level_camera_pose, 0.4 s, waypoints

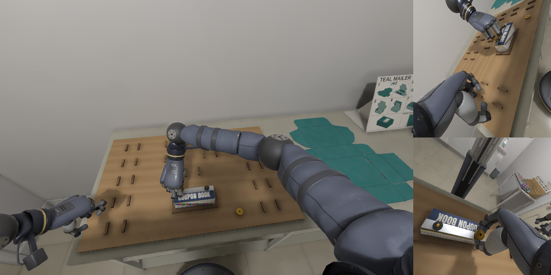R -100 596 286, -1 100 0, -16 0 -99, 21, tips 15 28 125, 24 64 126, 7 63 126, -10 40 66, -22 39 60. L -355 564 164, 0 100 0, -53 0 -84, 18, tips 17 -24 106, 17 -70 108, 7 -44 74, -10 -41 66, -21 -39 60. Base. Camera 1550, 0 73 68, 100 0 0
R475649321499600500484500401021t500500500i500500500m500500500r500500500l500500500 L411641291500600500447500416018t500500500i500500500m500500500r500500500l500500500 B500500500

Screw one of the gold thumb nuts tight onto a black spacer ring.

R475649321500600500449500414003t502516495i499494498m499493496r500500497l501500497 L411641291500600500447500415018t499500500
